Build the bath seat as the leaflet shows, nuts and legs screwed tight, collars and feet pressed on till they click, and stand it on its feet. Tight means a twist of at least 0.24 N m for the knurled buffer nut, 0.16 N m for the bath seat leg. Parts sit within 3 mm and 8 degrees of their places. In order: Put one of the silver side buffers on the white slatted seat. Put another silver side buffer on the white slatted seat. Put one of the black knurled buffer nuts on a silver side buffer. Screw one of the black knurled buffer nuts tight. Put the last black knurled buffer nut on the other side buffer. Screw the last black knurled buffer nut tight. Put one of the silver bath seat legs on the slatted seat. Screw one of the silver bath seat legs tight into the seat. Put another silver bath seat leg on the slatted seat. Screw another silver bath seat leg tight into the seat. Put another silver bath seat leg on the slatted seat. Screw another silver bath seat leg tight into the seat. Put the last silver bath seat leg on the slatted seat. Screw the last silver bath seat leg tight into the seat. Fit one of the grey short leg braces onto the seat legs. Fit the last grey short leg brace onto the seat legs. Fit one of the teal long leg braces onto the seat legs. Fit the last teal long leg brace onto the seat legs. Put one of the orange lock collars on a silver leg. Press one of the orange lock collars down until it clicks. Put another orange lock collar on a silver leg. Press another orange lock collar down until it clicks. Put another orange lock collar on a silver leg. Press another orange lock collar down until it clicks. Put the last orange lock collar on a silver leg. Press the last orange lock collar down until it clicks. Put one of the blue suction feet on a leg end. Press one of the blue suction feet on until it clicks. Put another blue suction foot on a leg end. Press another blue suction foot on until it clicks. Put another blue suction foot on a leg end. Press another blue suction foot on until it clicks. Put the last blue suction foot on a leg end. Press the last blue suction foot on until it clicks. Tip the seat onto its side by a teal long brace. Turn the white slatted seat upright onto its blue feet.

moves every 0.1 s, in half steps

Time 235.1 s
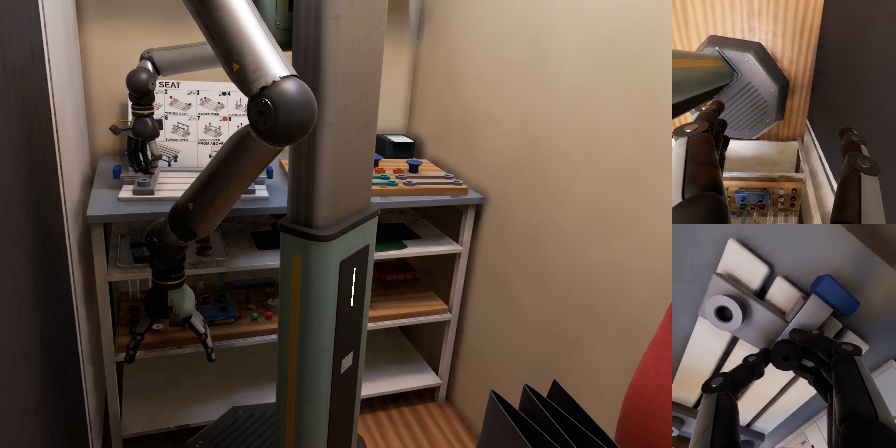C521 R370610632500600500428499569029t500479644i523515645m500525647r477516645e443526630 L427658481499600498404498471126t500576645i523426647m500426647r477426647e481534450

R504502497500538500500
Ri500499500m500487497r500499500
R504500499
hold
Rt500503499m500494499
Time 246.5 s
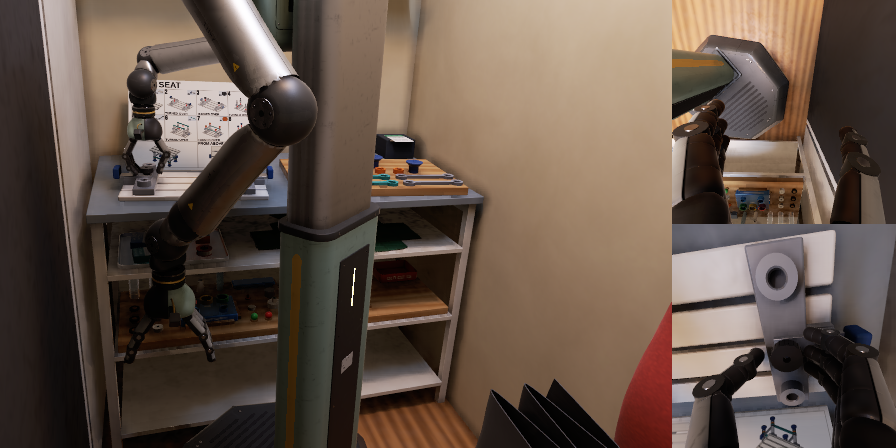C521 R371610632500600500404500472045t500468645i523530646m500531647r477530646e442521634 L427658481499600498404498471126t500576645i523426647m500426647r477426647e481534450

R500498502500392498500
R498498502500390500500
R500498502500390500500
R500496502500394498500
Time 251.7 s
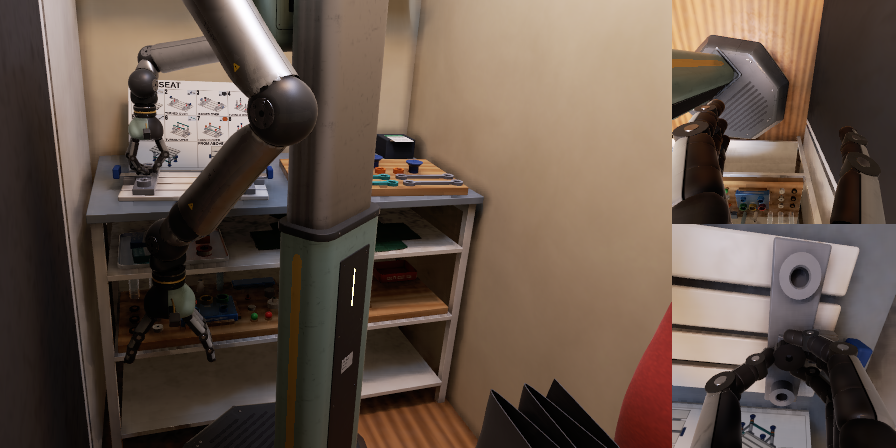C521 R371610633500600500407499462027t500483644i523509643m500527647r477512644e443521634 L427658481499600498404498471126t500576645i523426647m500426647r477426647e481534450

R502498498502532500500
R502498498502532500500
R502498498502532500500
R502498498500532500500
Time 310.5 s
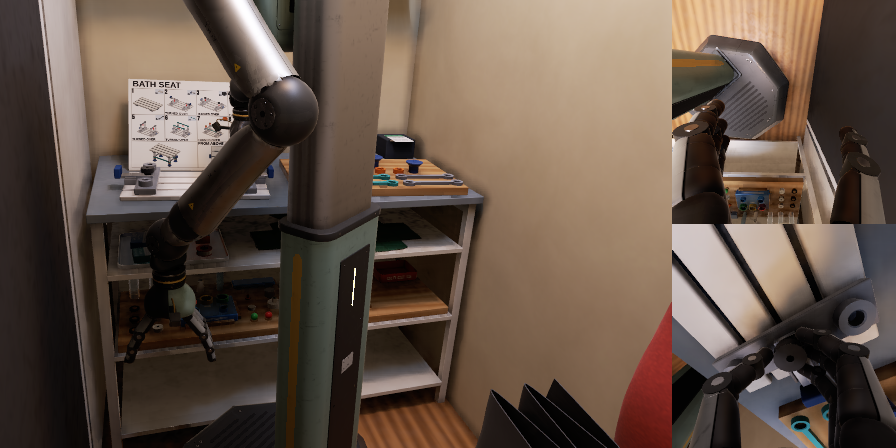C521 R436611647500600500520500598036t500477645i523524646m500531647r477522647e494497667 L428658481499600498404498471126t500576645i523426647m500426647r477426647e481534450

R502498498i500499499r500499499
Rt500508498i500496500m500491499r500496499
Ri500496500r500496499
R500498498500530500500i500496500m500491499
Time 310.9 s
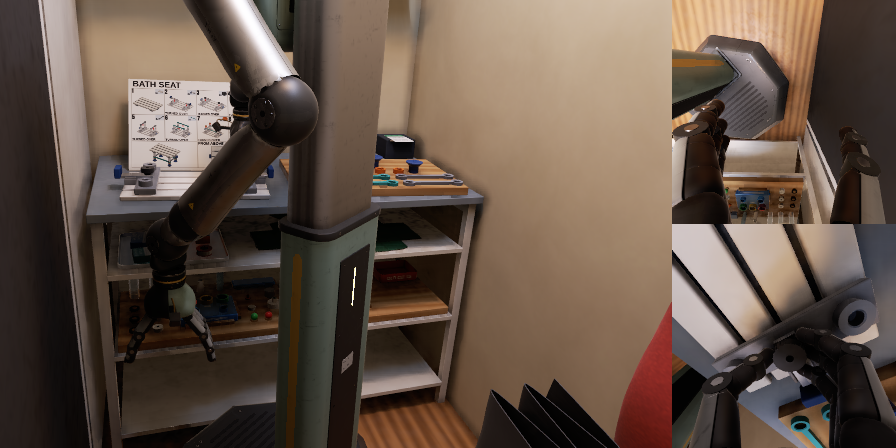C521 R436611647500600500520500598031t500481643i523522645m500530647r477520645e494497667 L428658481499600498404498471126t500576645i523426647m500426647r477426647e481534450

R500498498500576500500m500490499r500497500
R500498498502604500500t500506499i500498500
R502500498502614500500t500505499
R502500498500614502500t500506498
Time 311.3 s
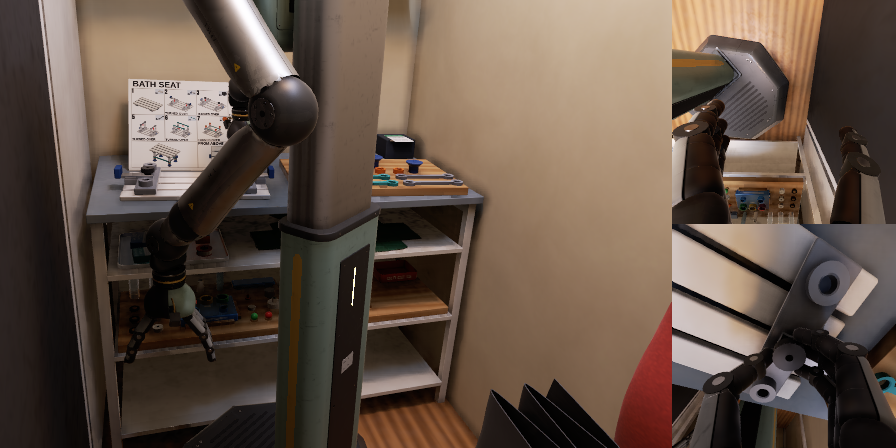C521 R436611647501600500578499562031t500481644i523519645m500529647r477518645e495499666 L427658481499600498404498471126t500576645i523426647m500426647r477426647e481534450

R502500500500614502500t500507498i500499500r500499500
R504500499500614500500t500508498i500498500m500490498r500498500
R504500499502614500500
R504500497502614502500
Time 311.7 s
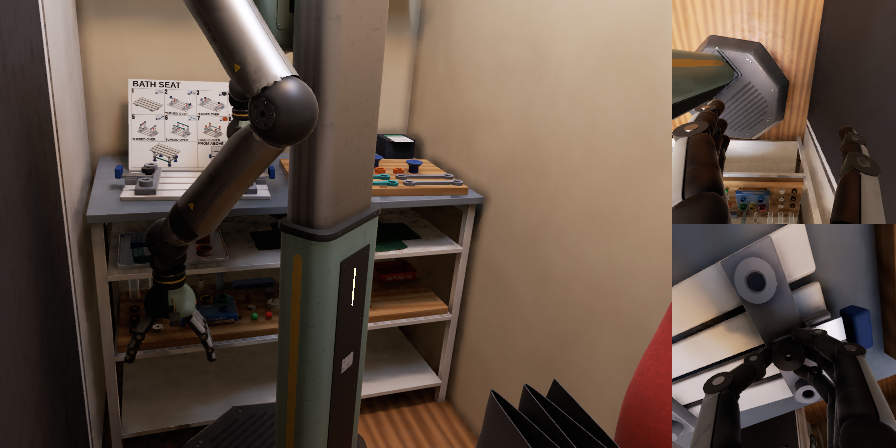C521 R436611647501600500598499480031t500480644i523518645m500529647r477516645e497502665 L428658481499600498404498471126t500576645i523426647m500426647r477426647e481534450

R502500498502614502500t500509497i500499500m500490498r500499500e506506497
R502500498500616502500
R502500498500614502500
R502500498502616500500
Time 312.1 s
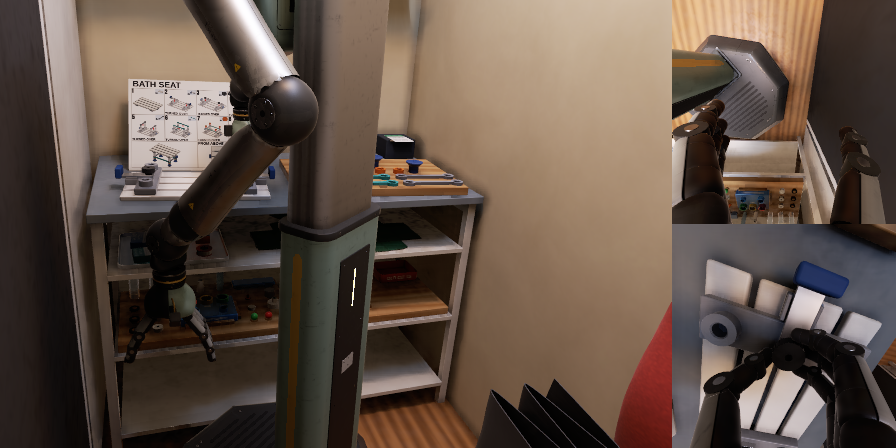C521 R436611648500600500549500413030t500481644i523517645m500529647r477515645e499503665 L428658481499600498404498471126t500576645i523426647m500426647r477426647e481534450

R501500496502616500500
R501500496500614502500
R501500496500612502500
R499500496502614502500e504506497
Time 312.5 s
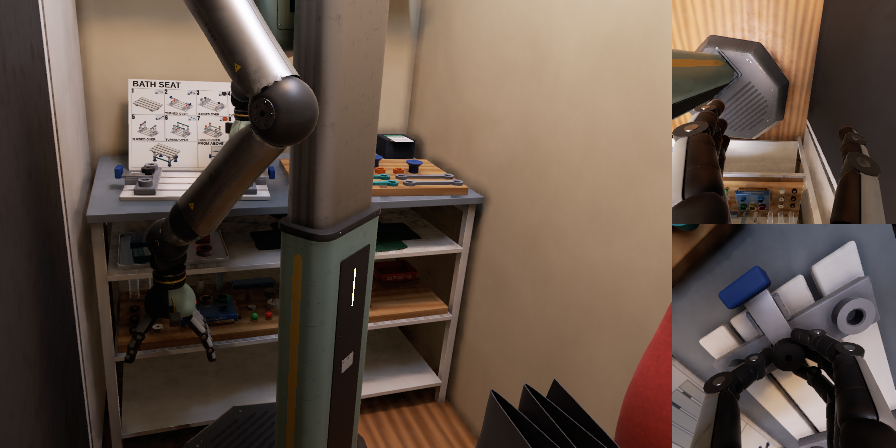C521 R437611648500600500465500406030t500481644i523517645m500529647r477515645e501506663 L428658481499600498404498471126t500576645i523426647m500426647r477426647e481534450

R497500494502616502500
R495500495502616502500
R495500495500616502500
R495500497500614502500
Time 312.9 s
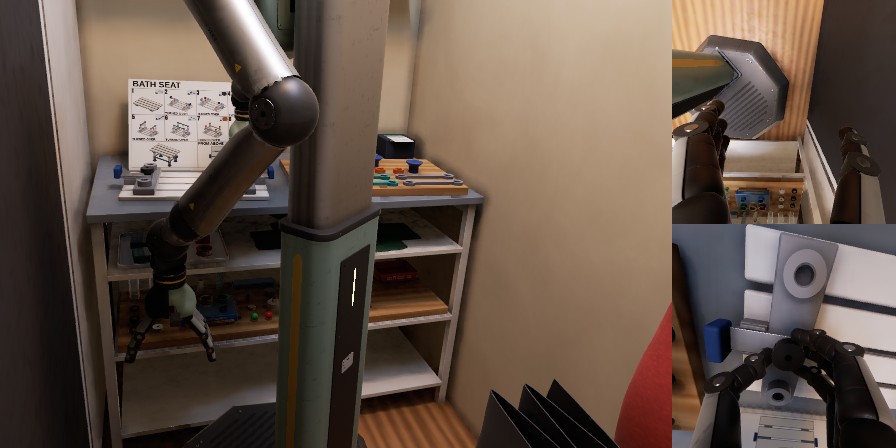C521 R438611647500600500406500466030t500481644i523517645m500529647r477515645e502508662 L428658481499600498404498471126t500576645i523426647m500426647r477426647e481534450

R495500497502616502500
R495500497502614500500
R496500499502614500500e499508496
R496500499502612502500
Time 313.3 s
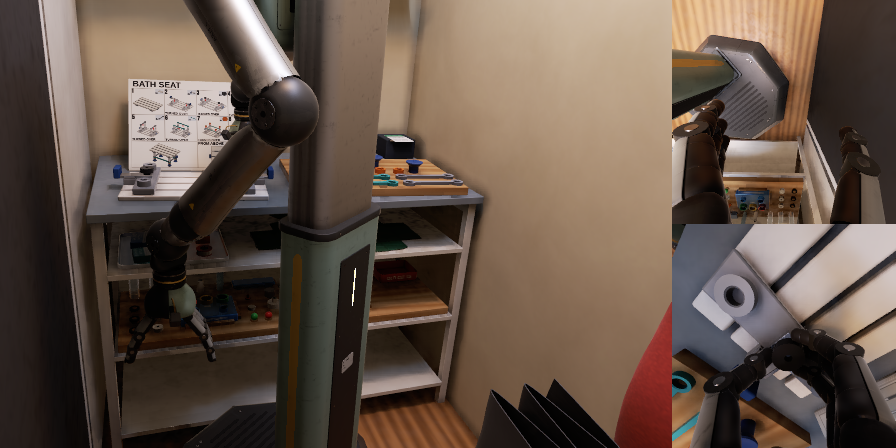C521 R437611646501600500413501550030t500481644i523517645m500529647r477515645e503510661 L428658481499600498404498471126t500576645i523426647m500426647r477426647e481534450

R494500501502612502500
R496500501502584502500
R498500500502540500500
R498500502500510500500
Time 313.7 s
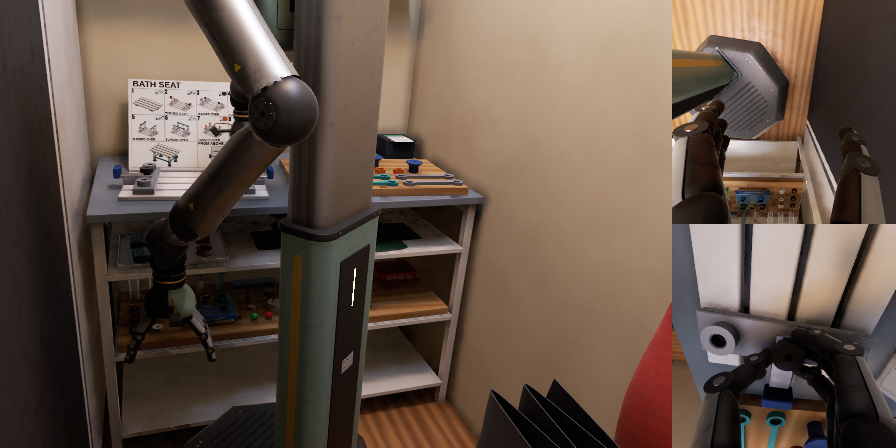C521 R437611646501600500456500590030t500481644i523517645m500529647r477515645e503512660 L428658481499600498404498471126t500576645i523426647m500426647r477426647e481534450

R498500502
hold
R500498500500500500500
hold
R500500500
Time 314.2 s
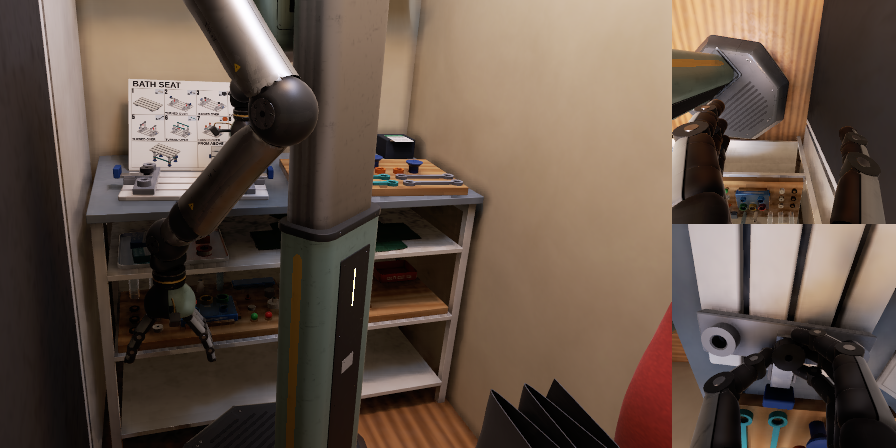C521 R437611646501600499457501590030t500481644i523517645m500529647r477515645e503512660 L428658481499600498404498471126t500576645i523426647m500426647r477426647e481534450

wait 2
Rt500505498m500494499
Rt500501500m500499500
Rt500499500i500501500m500501500r500501500
hold
Rt500499500i500502500m500501500r500502500
Rt500499500i500502500m500501500r500502500
Rt500496500i500505500m500505500r500505500
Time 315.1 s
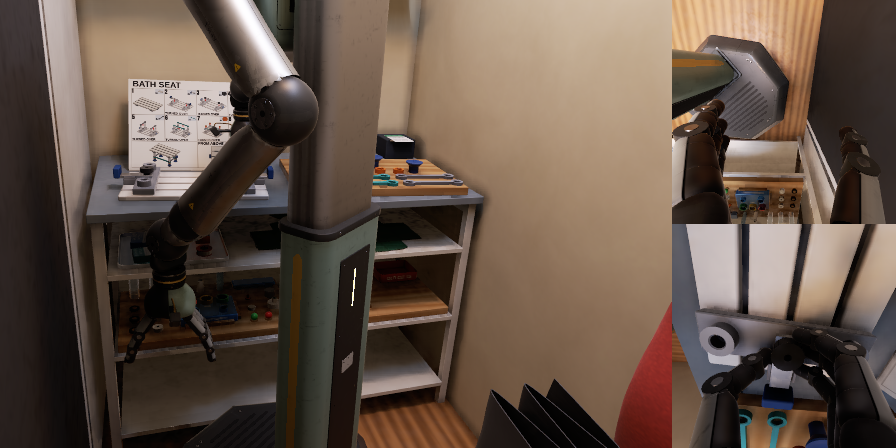C521 R437611646501600500457501590035t500478644i523518645m500530647r477517645e503512660 L428658481499600498404498471126t500576645i523426647m500426647r477426647e481534450

Rt500489500i500510501m500507500r500512501
Rt500488500i500511501r500512501
Rt500492500m500502499
Rm500499499
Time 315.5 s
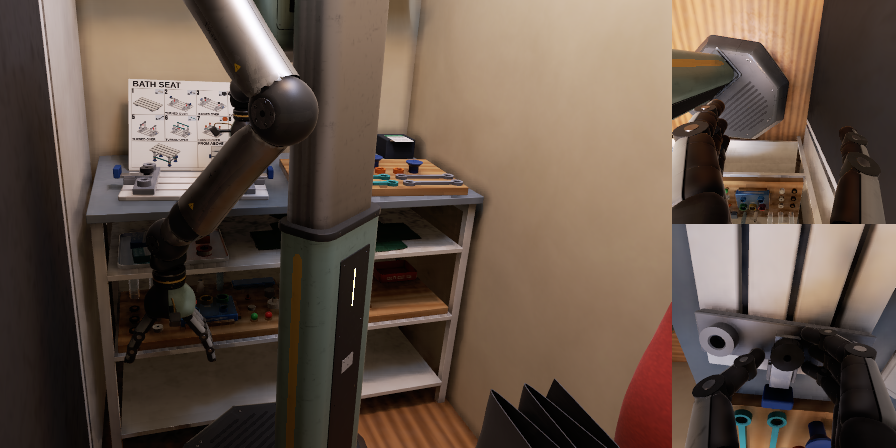C521 R437611646501600500457501590050t500468645i523529646m500536647r477528646e503512660 L428658481499600498404498471126t500576645i523426647m500426647r477426647e481534450

Rm500498499r500503500
R502498498500478500500m500497500
R502498500500434500500m500497500
R500498502500400500500m500497500
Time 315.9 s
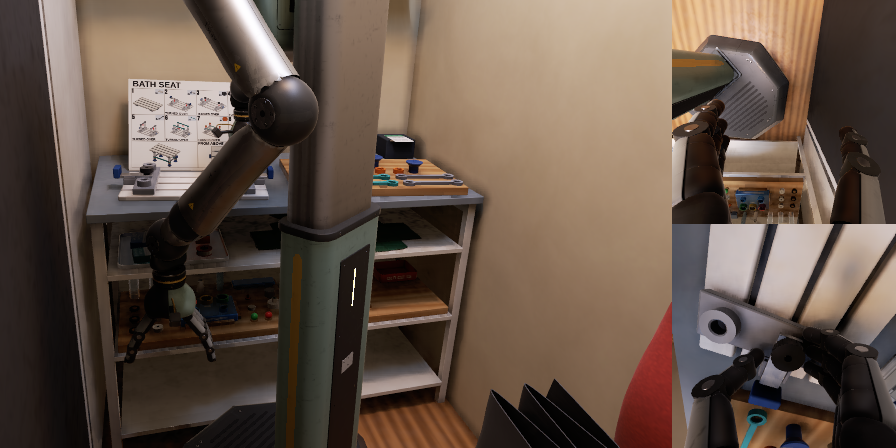C521 R437611647500600500430500571048t500468645i523530646m500533646r477530646e503512660 L428658481499600498404498471126t500576645i523426647m500426647r477426647e481534450

R500498500500390500500i500501500m500497500
R502498500500390500500
R502498500500390500500
R500498502500388498500
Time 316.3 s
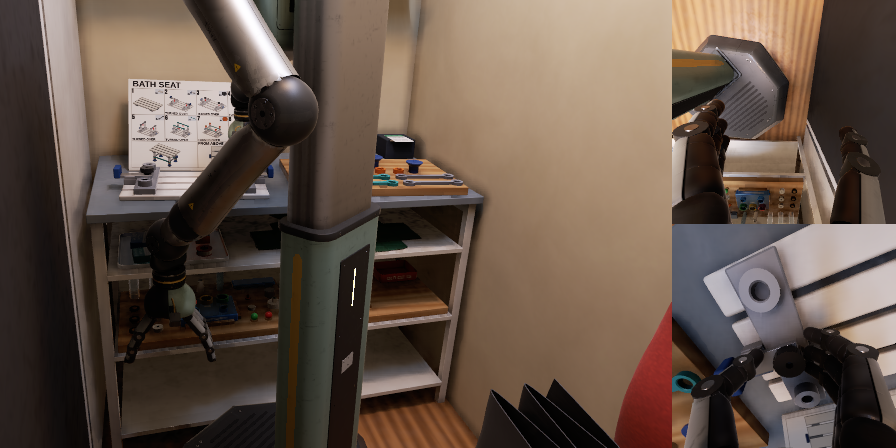C521 R437611647500600500400500495046t500467645i523530646m500531646r477531646e503510661 L428658481499600498404498471126t500576645i523426647m500426647r477426647e481534450

R501498504500390498500e491484509
R499498504498390500500t500501500
R498498502498388500500
R500498502500388498500
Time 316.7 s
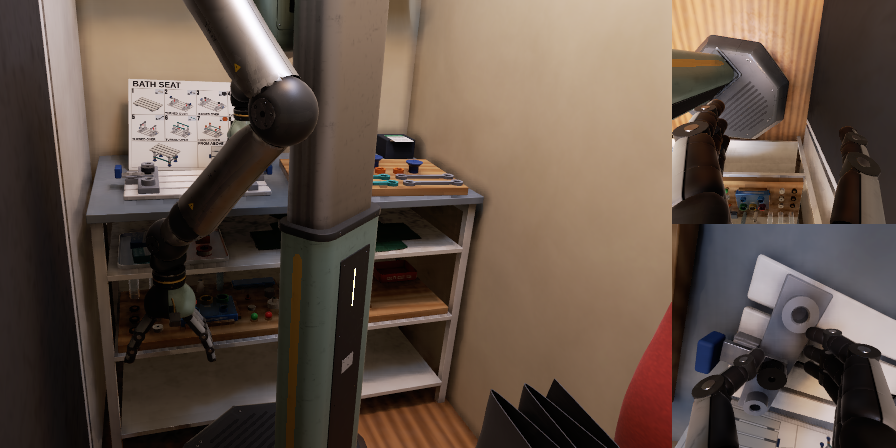C521 R436611648500600500438500422045t500468645i523534647m500531646r477531646e501507663 L428658481499600498404498471126t500576645i523426647m500426647r477426647e481534450

R502500500500390498500t500500501
R499500496498388498500i500494499
R499500494498384498500t500506500i500492499
R497500496500384500500i500490499
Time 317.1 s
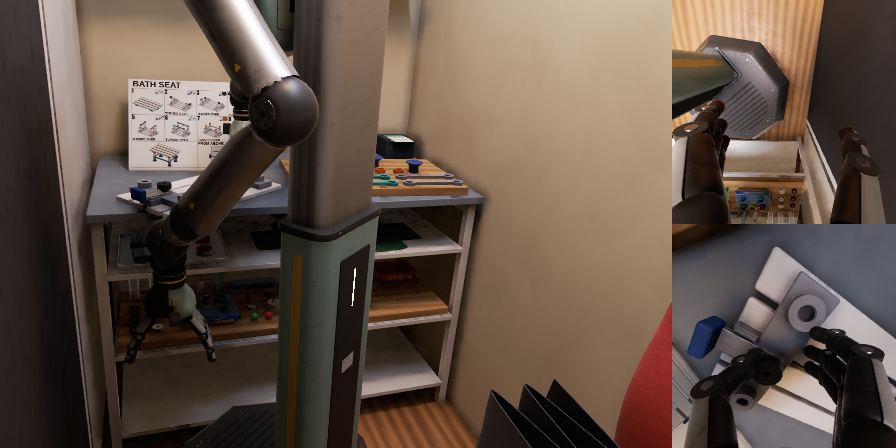C521 R436611648500600500515500401049t500464645i523537647m500531646r477531646e500505664 L428658481499600498404498471126t500576645i523426647m500426647r477426647e481534450

R497502496500384498500t500506499i500489499e489488506
R499502496498384498500t500507499i500488499
R499502496498384498500t500508499i500487498
R501502496498384498500i500486498
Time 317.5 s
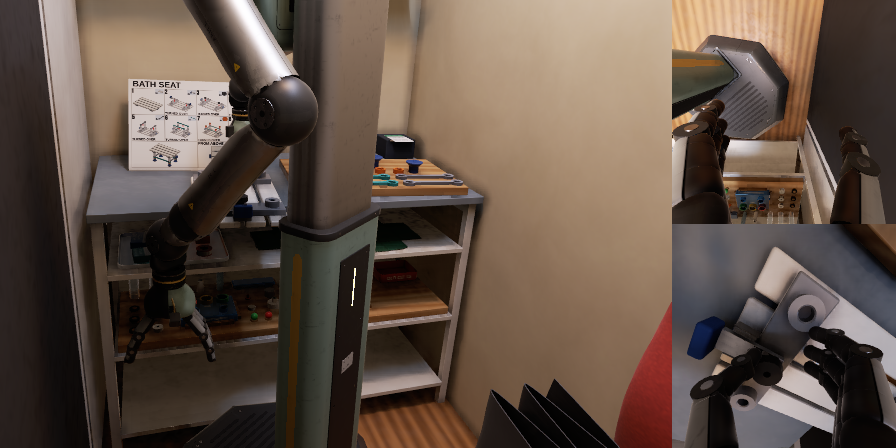C521 R435611648499600500584501446049t500464645i523536647m500531646r477531646e498503665 L427658481499600498404498471126t500576645i523426647m500426647r477426647e481534450

R501502494500384498500t500509499i500485498
R503502493500384498500i500484497
R503502493499384496500t500510498i500484497
R511502508503378495500t500517498i500478496e487484506
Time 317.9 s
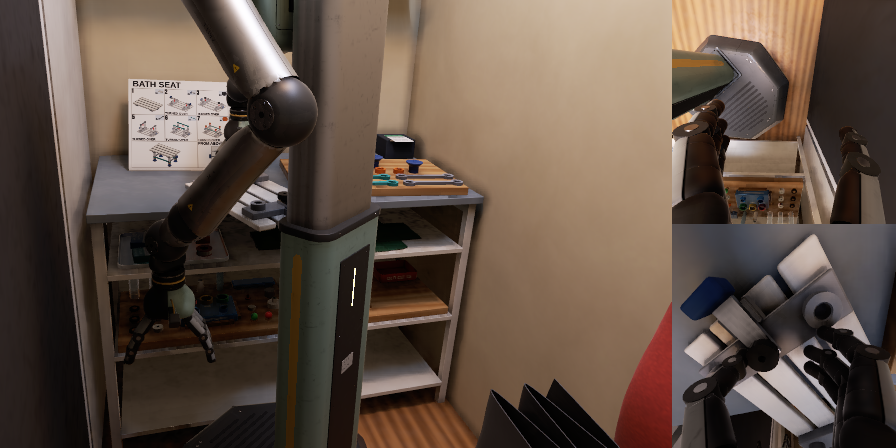C521 R435611645500600500597500524057t500456646i523540647m500531646r477531646e496502665 L427658481499600498404498471126t500576645i523426647m500426647r477426647e481534450

R512502514502374498500t500526497i500470496
R507502503498400498500t500519497i500493499
R502500498500448500500t500503499i500507501
R499496496t500495501i500511502
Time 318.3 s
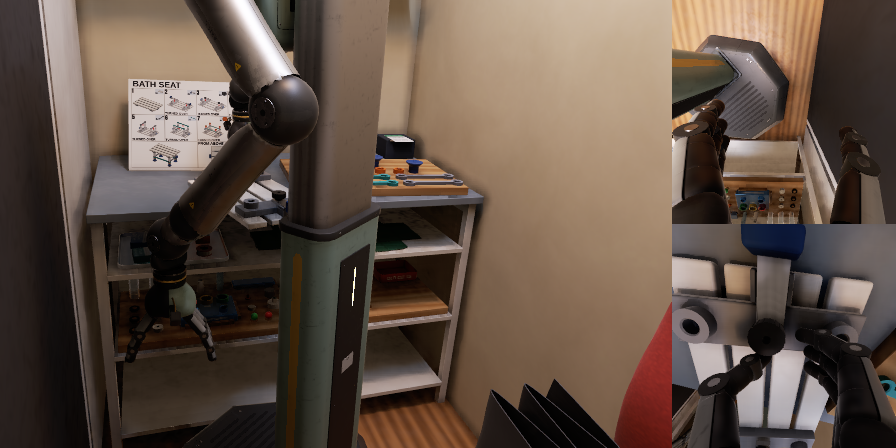C521 R436611647500600500569500573037t500476643i523524645m500531646r477531646e495499666 L428658482499600498404498471126t500576645i523426647m500426647r477426647e481534450

Rt500491501
Rt500493501i500505501
Rt500496501
Rt500500501i500499500m500499500r500499500
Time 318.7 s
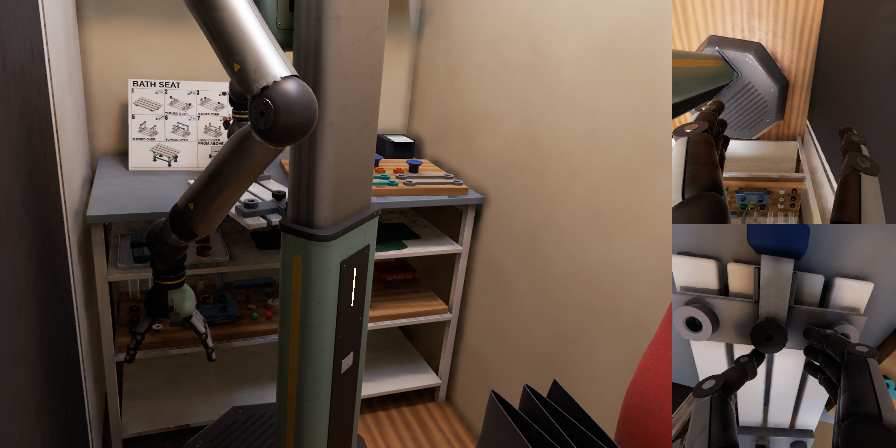C521 R436611646500600500569500573044t500469645i523530646m500531646r477531646e495499666 L428658481499600498404498471126t500576645i523426647m500426647r477426647e481534450

Rt500505500i500495500m500495500r500496500
Rt500509500i500492500m500492500r500492500
Rt500511500i500489500m500489500r500490500
Rt500512500i500489500m500488500r500489500
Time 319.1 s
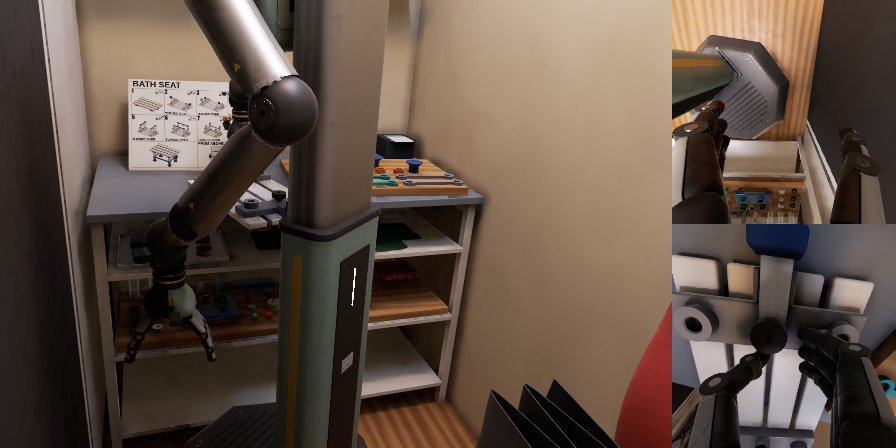C521 R436611646500600500569500573028t500477645i523522646m500522646r477523646e495499666 L428658481499600498404498471126t500576645i523426647m500426647r477426647e481534450

Rt500504500i500497500m500496500r500496500
Rt500507498i500497499m500497499r500497499
Rt500501500i500499500m500499500r500500501
Rt500503500i500496500m500496500r500496500
Rt500502501
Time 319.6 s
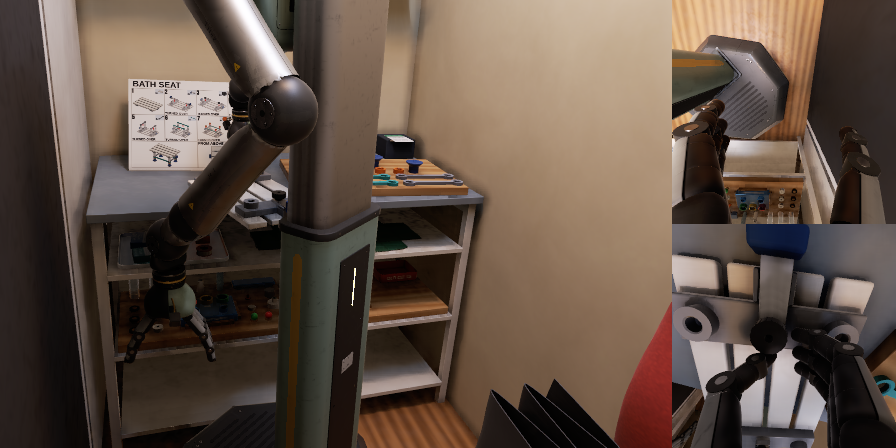C521 R436611646500600500569500573016t500483644i523516646m500517646r477518647e495499666 L428658481499600498404498471126t500576645i523426647m500426647r477426647e481534450

Rt500501500i500499500m500499500r500498500
Rt500510496i500495498m500495498r500495498
R500498498500504500500t500501500i500500501m500499500r500500501
R500498498500538500500t500502500i500499500r500499500
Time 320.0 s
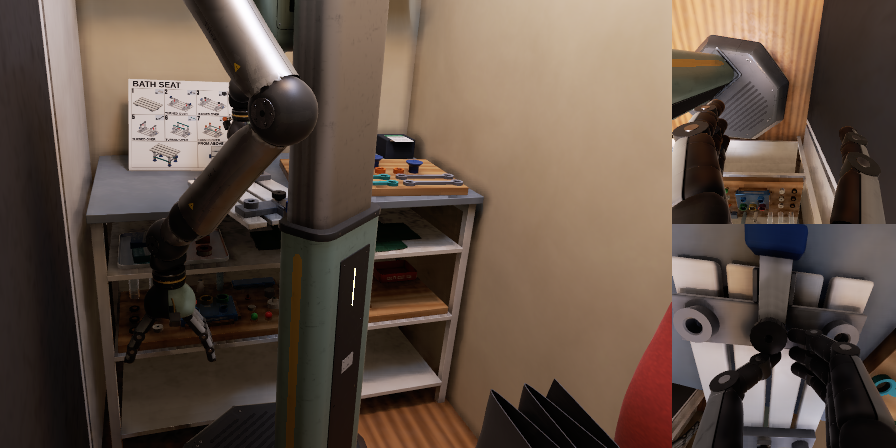C521 R436611646500600500572500569008t500487643i523514646m500513646r477515646e495499666 L428658481499600498404498471126t500576645i523426647m500426647r477426647e481534450

R500498500500578500500t500506498i500497499m500497499r500497499
R498498502502598502500t500497501i500500501m500500501r500499500
R499498504502602502500i500500501
R499498504500602500500t500494502
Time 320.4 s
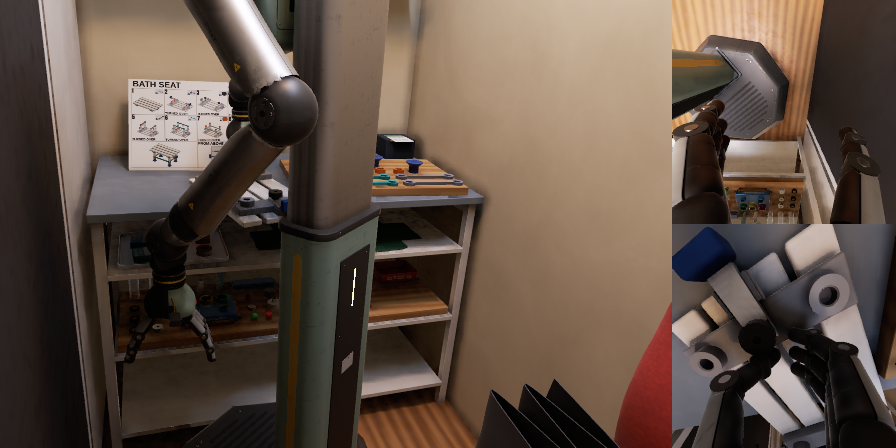C521 R436611647500600500600500503010t500486644i523514647m500514647r477514646e496501666 L428658481499600498404498471126t500576645i523426647m500426647r477426647e481534450

R501498504500602500500t500495502
R501500504502602500500t500496502
R503500506502602500500
R507502507502602500500e508502499
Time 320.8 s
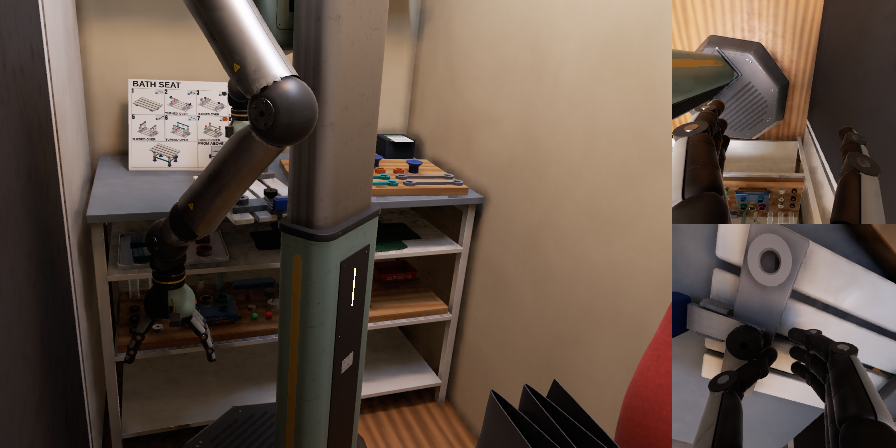C521 R435611647500600500575500433013t500483645i523514647m500514647r477514646e497503665 L428658481499600498404498471126t500576645i523426647m500426647r477426647e481534450

R509502507502604500500
R509502505500602500500
R509502503500602500500
R508500501500602500500t500499500
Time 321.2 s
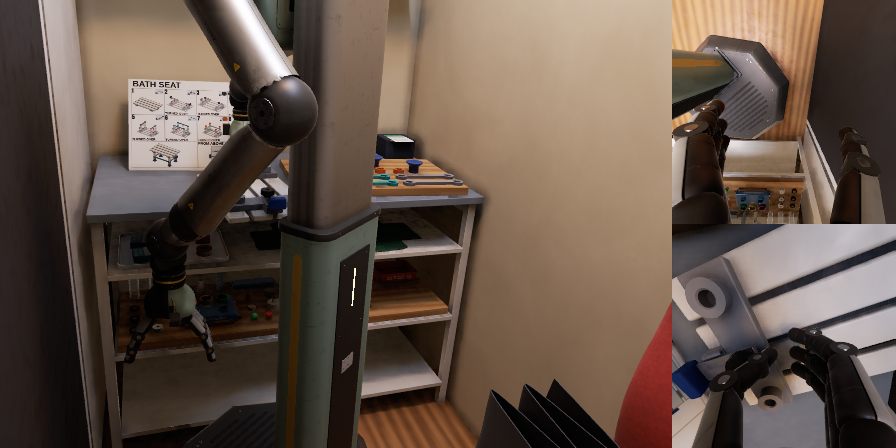C521 R436611648500600500506500400013t500483646i523514647m500514647r477514646e499505664 L428658481499600498404498471126t500576645i523426647m500426647r477426647e481534450

R506500499500600500500
R504500497500574500500t500501500
R502498498502548502500t500501499
R502498498502534500500
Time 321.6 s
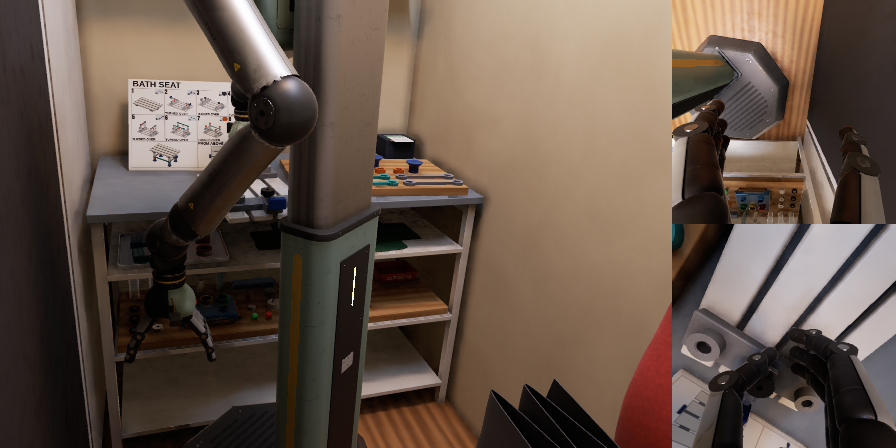C521 R437611648500600500457500410013t500483645i523514647m500514647r477514646e501506663 L428658481499600498404498471126t500576645i523426647m500426647r477426647e481534450

R501498496500530500500
R501498496500530500500t500501500
R504498497500530500500
R501498496500530500500
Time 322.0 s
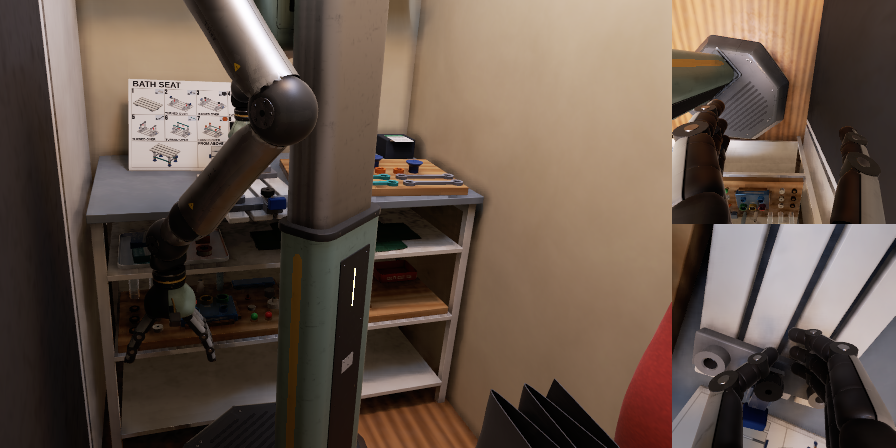C521 R437611648501600500437500422012t500484645i523514647m500514647r477514646e501507663 L428658481499600498404498471126t500576645i523426647m500426647r477426647e481534450

R501498496500532500500
R501498496500530502500e500496502
R502498498502530502500
R502498498502530500500
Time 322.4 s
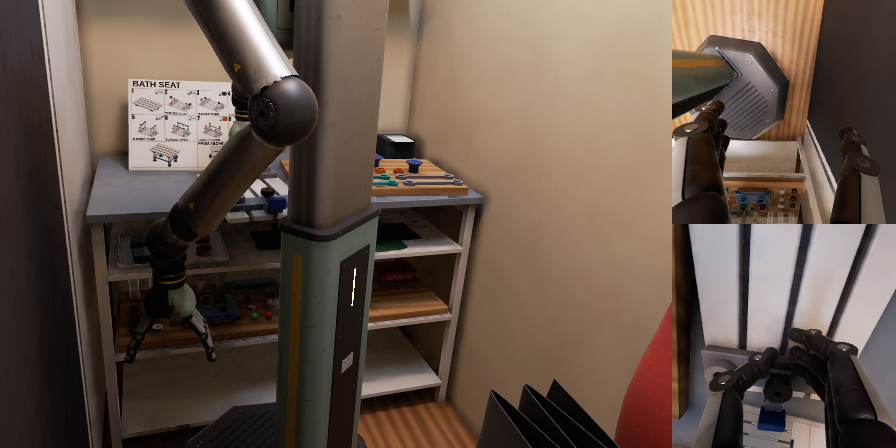C521 R437611648500600500421500439012t500485645i523514647m500514647r477514646e502507663 L428658481499600498404498471126t500576645i523426647m500426647r477426647e481534450

R501498496500532500500
R502498498500532500500
R502498498500530500500
R501500496500530500500
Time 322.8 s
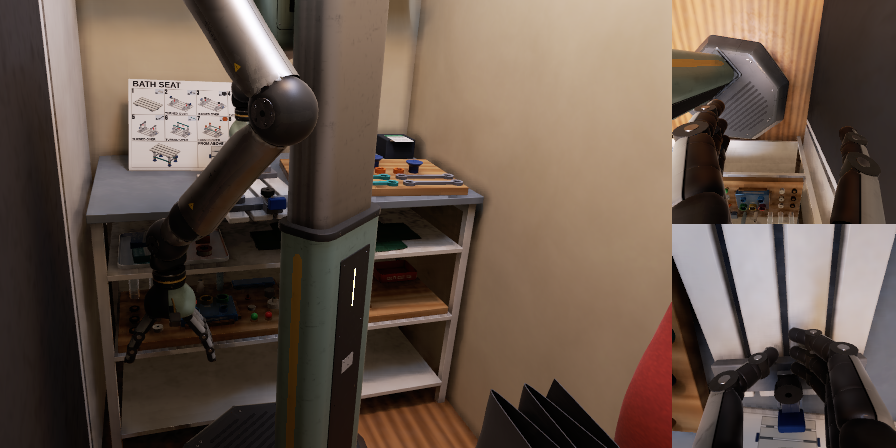C521 R438611648500600500409500460012t500485645i523514647m500514647r477514646e502507663 L428658481499600498404498471126t500576645i523426647m500426647r477426647e481534450

R501498496500530500500
R502498498500532500500
R502498498502532500500
R501498496502530500500
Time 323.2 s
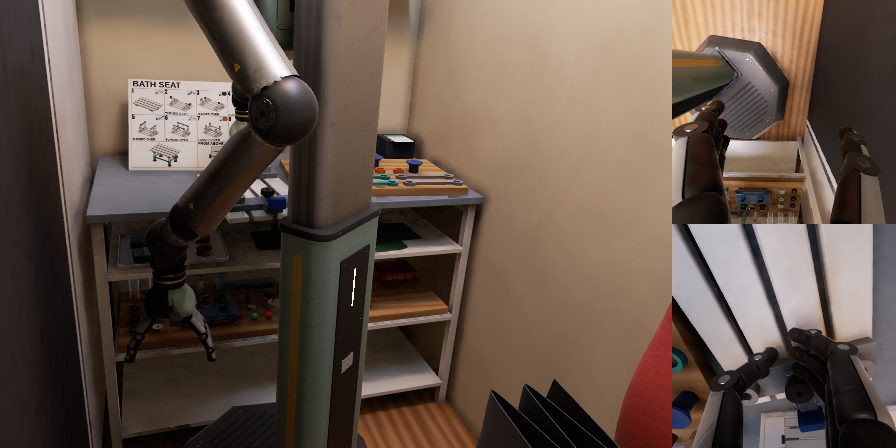C521 R438611647501600500402501483012t500485645i523514647m500514647r477514646e502508662 L428658481499600498404498471126t500576645i523426647m500426647r477426647e481534450

R499498496500530502500
R499498496500530502500
R501498496500532500500
R499498496500530500500
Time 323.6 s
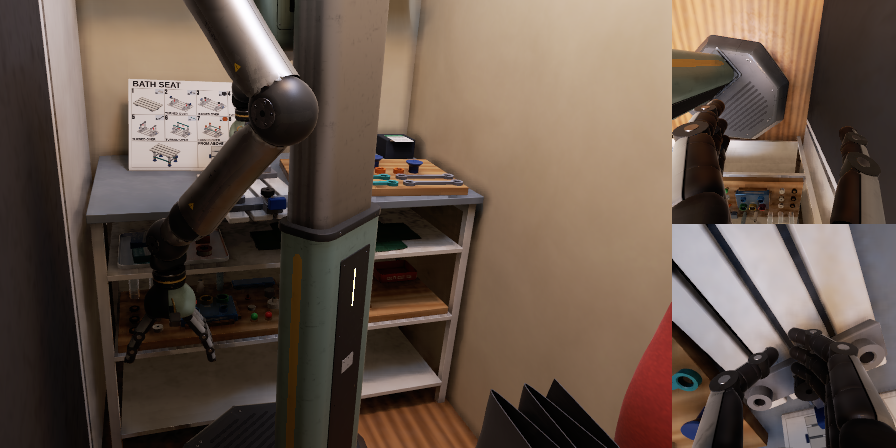C521 R438611647500600500400500506012t500485645i523514647m500514647r477514646e503509662 L428658481499600498404498471126t500576645i523426647m500426647r477426647e481534450

R499498496500530500500
R502498498502532500500
R502500498502532500500r500499500
R502500498500532500500
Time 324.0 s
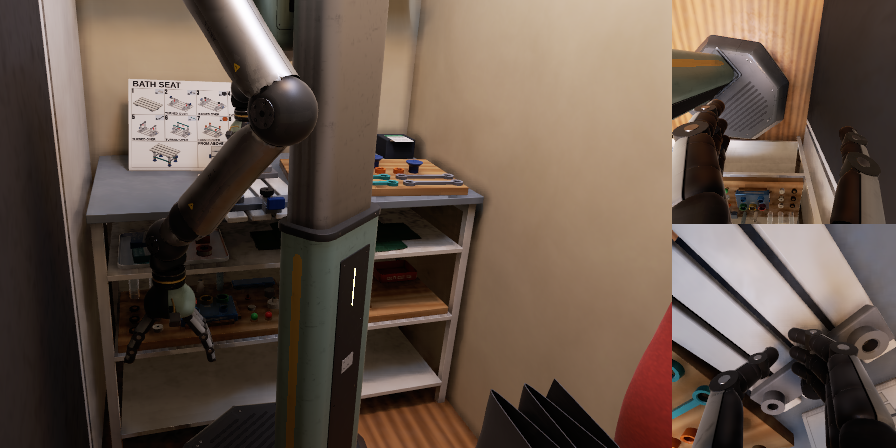C521 R438611646500600500404500530012t500485645i523514647m500514647r477515647e503510661 L428658481499600498404498471126t500576645i523426647m500426647r477426647e481534450

R502498500500532500500r500498500
R500498500500530500500
R500500500500530500500
R500500498500532500500
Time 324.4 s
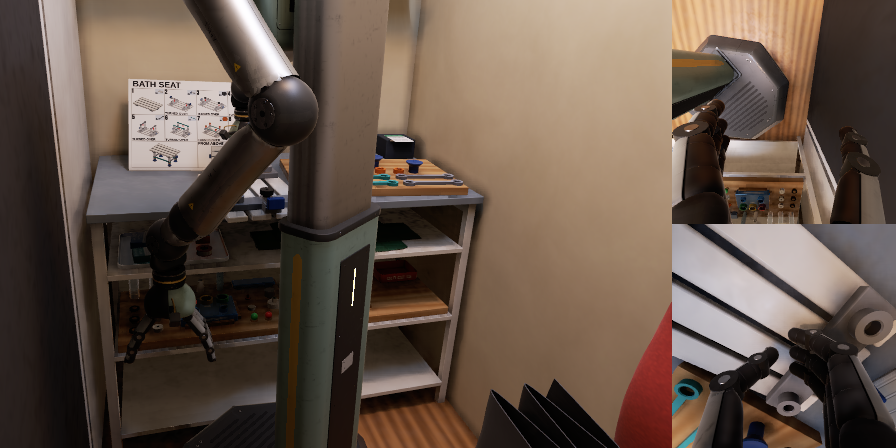C521 R438611646500600500414501551012t500485645i523514647m500514647r477512646e503511661 L428658481499600498404498471126t500576645i523426647m500426647r477426647e481534450

R500498498502532500500
R502498500502532500500r500502501
R502500500500532500500e500496502
R500500498500530502500
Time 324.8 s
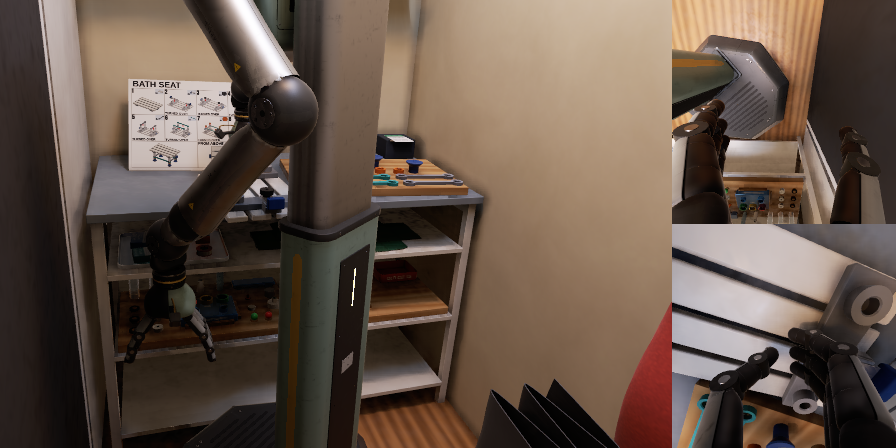C521 R438611646501600500429500570012t500485645i523514647m500514647r477513647e503511661 L428658481499600498404498471126t500576645i523426647m500426647r477426647e481534450

R497498496500530502500r500501500
R499498496500532500500
R499498496500532500500
R499498496500530500500
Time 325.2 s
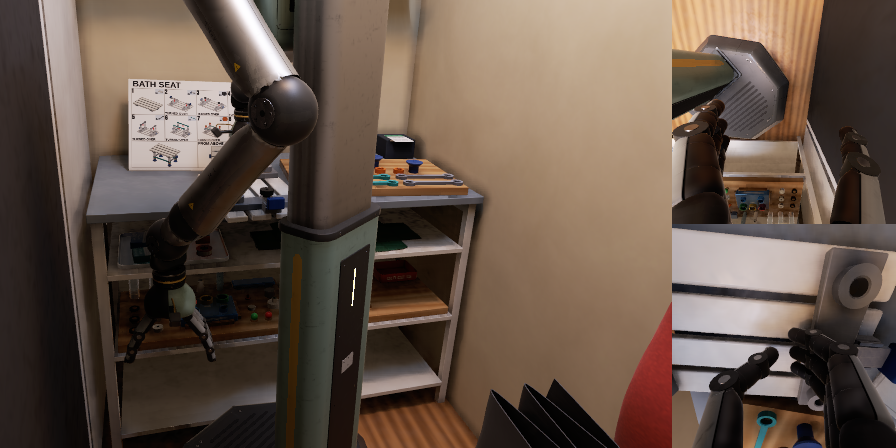C521 R437611646500600500448500585012t500485645i523514647m500514647r477514647e504512660 L428658481499600498404498471126t500576645i523426647m500426647r477426647e481534450

R499498496500528500500
R500498498502518500500
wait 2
Rt500499500i500501500m500501500r500501500
Rt500496500i500504500m500504500r500504500
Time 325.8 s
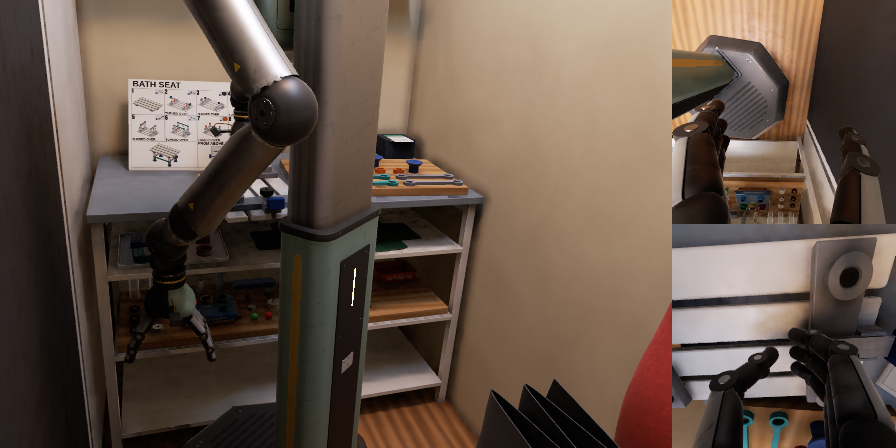C521 R437611646500600500457500591012t500485645i523514647m500514647r477514647e503512660 L428658481499600498404498471126t500576645i523426647m500426647r477426647e481534450

Rt500492500i500508500m500508500r500508500
Rt500489500i500511500m500510500r500510500
Rt500488500i500512500m500512500r500512500
Rt500489500i500510500m500510500r500510500
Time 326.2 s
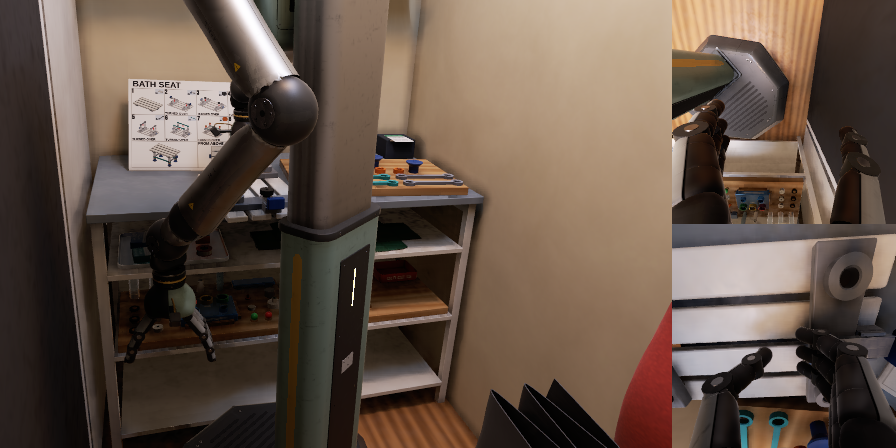C521 R437611646500600500457500590029t500475645i523524647m500523647r477523647e503512660 L428658481499600498404498471126t500576645i523426647m500426647r477426647e481534450

Rm500509500
Rm500509500
Rm500509500
Rm500509500
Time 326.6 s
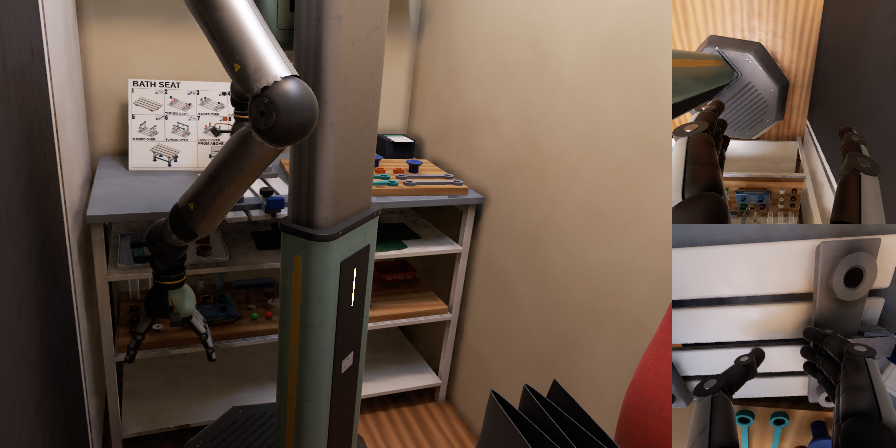C521 R437611646500600500457500590041t500468645i523530647m500527646r477530647e504513660 L428658481499600498404498471126t500576645i523426647m500426647r477426647e481534450

R500498500500496500500m500508501
R500498502500462500500m500508501
R501498504498422500500
R501498504498402500500m500506500
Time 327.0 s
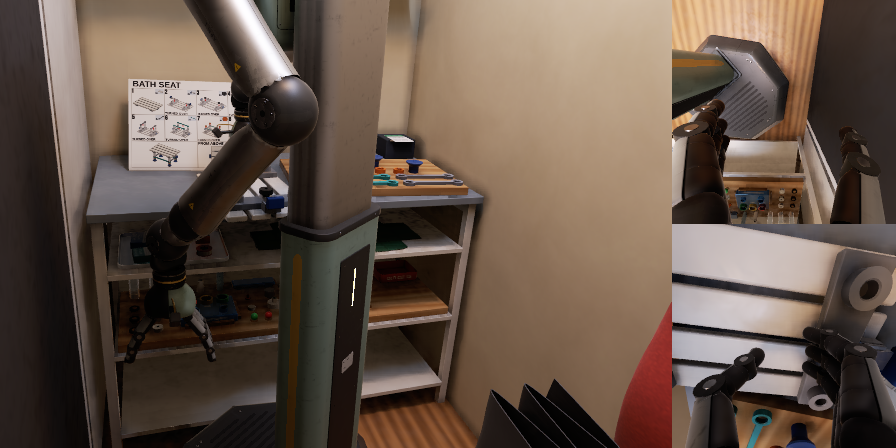C521 R438611646500600500433500574048t500468645i523530647m500534647r477528647e504512660 L428658481499600498404498471126t500576645i523426647m500426647r477426647e481534450

R501498504500396500500m500499500r500503500
R496498503500396500500m500496500r500504500
R496498503498394498500m500495500r500505500
R498500502500396498500e489486510
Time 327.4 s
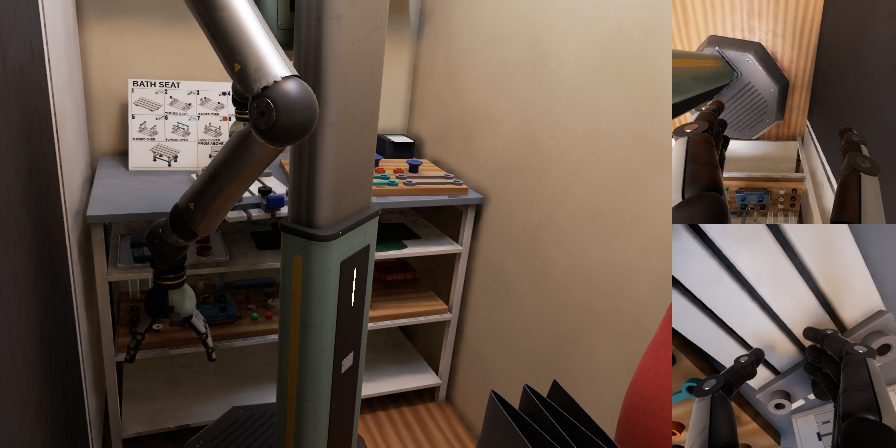C521 R437611647500600500400500505047t500468645i523530647m500533647r477530647e503509661 L428658481499600498404498471126t500576645i523426647m500426647r477426647e481534450

R500500502500398498500r500501500
R500496502500398498500r500499500
R500496500498402500500r500499500
R500498498498438500500
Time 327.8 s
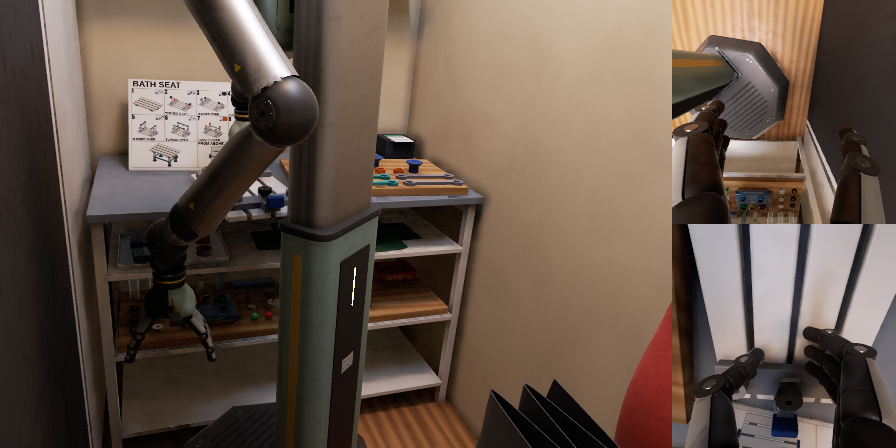C521 R437611648500600500424500435045t500468645i523530647m500531647r477531647e502507663 L428658481499600498404498471126t500576645i523426647m500426647r477426647e481534450

R500498500500476500500
hold
hold
Rt500502500i500498500m500498500r500499500
Rt500505500i500494500m500494500r500495500
